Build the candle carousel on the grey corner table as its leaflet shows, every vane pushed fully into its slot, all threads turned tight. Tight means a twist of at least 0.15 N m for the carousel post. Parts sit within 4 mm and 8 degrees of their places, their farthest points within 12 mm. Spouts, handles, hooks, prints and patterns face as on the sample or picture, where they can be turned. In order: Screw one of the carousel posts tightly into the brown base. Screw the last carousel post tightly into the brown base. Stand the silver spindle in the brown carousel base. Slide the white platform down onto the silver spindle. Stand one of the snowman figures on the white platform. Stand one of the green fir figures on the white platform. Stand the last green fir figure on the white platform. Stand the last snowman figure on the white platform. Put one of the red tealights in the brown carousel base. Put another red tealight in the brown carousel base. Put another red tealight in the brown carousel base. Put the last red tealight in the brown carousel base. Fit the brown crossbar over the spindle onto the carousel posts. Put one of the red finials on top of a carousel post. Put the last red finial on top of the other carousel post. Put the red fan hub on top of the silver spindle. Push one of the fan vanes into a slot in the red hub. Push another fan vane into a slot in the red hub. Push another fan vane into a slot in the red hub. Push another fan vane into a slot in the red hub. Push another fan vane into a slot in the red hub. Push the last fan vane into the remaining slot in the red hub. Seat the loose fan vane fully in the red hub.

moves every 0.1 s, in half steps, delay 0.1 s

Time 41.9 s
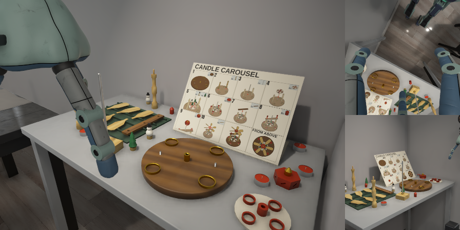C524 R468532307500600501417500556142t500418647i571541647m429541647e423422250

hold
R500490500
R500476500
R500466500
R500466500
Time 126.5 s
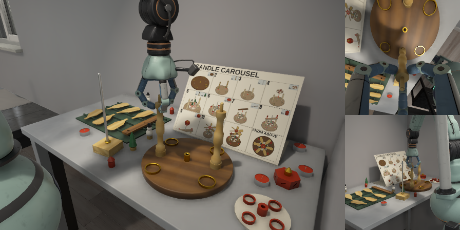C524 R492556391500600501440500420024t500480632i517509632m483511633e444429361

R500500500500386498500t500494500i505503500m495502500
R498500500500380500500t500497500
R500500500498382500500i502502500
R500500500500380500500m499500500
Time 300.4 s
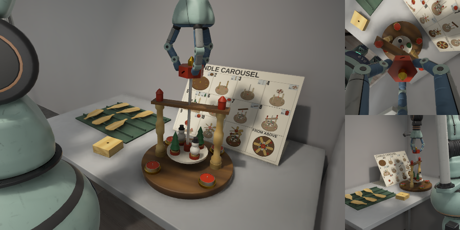C524 R512525385500600501594500467050t500467646i529516646m471516646e446421346

R500504500
R500504500
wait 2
R500496500
R500492500
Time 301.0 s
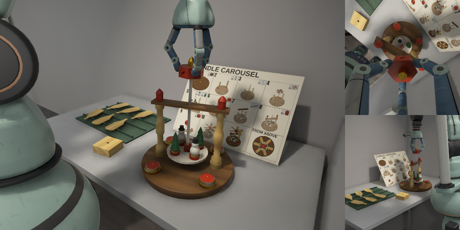C524 R512525385500600501594500467050t500467646i529516646m472516646e446421346

R498492500
R496496502
R496500502
R498502500
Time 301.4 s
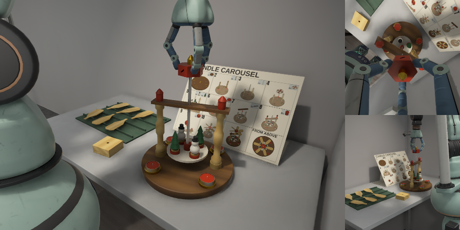C524 R511525385501600501594500467050t500467646i529516646m471516646e446421346

R500504500
R500506500
R500506500
R500504500
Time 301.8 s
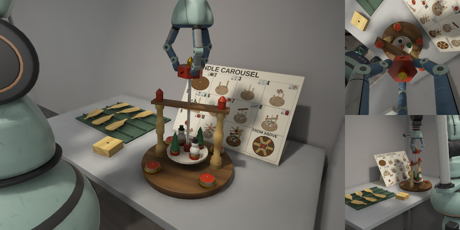C524 R511526385501600501594500467050t500467646i529516646m472516646e446421346

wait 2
R500510500500502500500
R500516498
R500518498
R498522498m517489493
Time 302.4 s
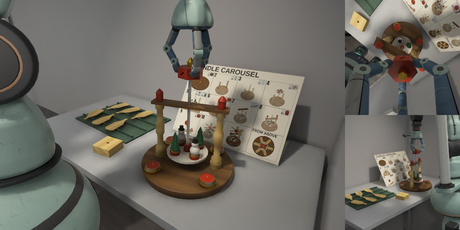C524 R512527385501600501594499466049t500468646i529516646m472516646e447421346

R498526496
R500526496
hold
hold
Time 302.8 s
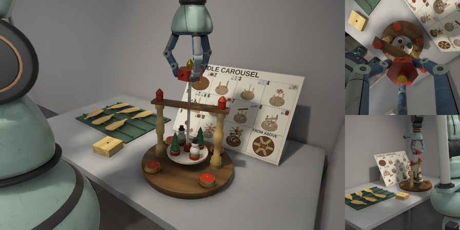C524 R512529384501600501594499466049t500467646i529516646m471516646e447422347

hold
R500510500
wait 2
R498518500t500518493i478488490m522488491
R498526500t500528487i466482480m533482482
Rt500530486i464480478m537480478
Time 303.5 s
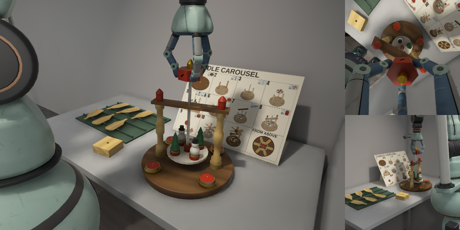C524 R512530384501600501594499466049t500468646i528516645m471516645e448422347

Rt500530486
R500514498
R500510498m537479478
hold
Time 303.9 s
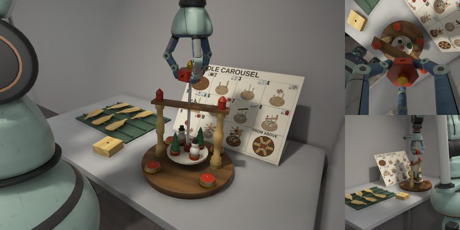C524 R512530384501600501594499466048t500469645i528516645m471516645e448422347

hold
R498516500
R498522500
R498528500
R500530500
